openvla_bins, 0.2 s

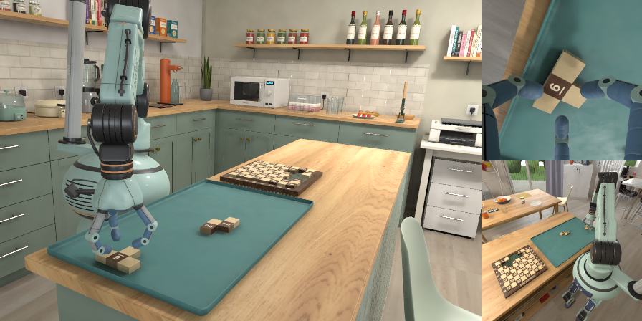R -244 174 738, -4 97 23, 49 -18 85, 48, tips 0 -32 132, 28 16 133, -27 16 133. Base. Camera 1245, 5 -97 -24

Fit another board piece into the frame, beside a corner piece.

128 137 129 128 128 128 86 128 128 128 128 128 128 128 128 128 128 128 128
